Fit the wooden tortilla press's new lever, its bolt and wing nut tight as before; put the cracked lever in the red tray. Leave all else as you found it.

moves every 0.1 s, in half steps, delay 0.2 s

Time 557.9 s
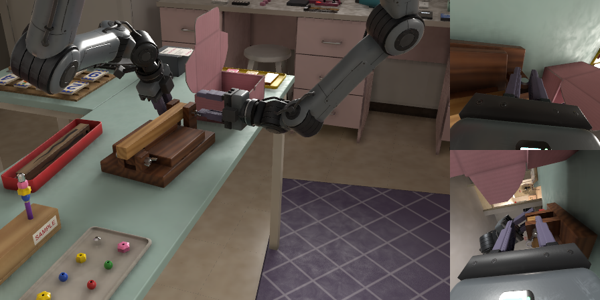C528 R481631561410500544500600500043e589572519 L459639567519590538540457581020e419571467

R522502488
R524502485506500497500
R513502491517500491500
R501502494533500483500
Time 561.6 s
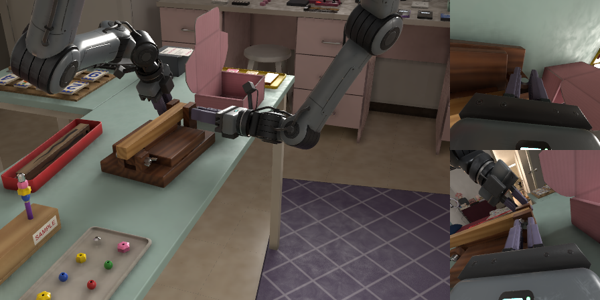C528 R478636556410500544544518588015e579572521 L459640567519590538540457581020e419571467

R500500500472500514500
R500500500472500515500
R500500500470500516500
R500500500470500516500
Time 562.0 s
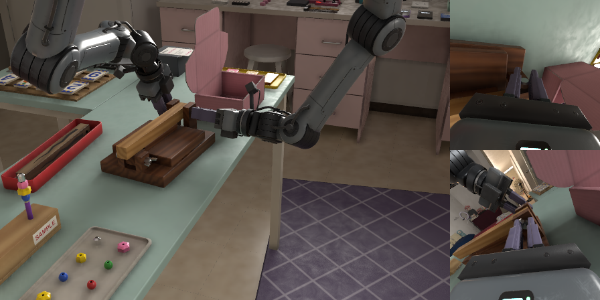C528 R478636556410500544540541582015e580573520 L459640567519590538540457581020e419571467

R500500500472500515500e500500500
R500500500470500516500
R500500500470500516500
R500500500472500515500
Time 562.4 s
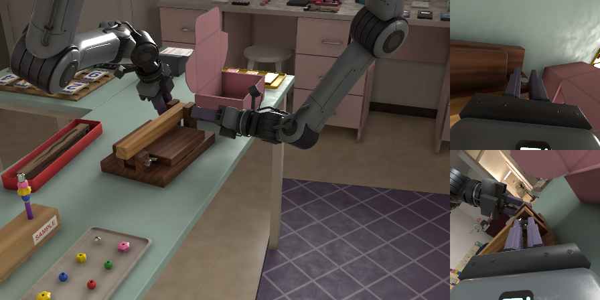C528 R478636556410500544534563570015e581573519 L459640567519590538540457581020e419572467

R500500500472500514500
R500500500470500514500
R500500500470500516500
R500500500470500516500
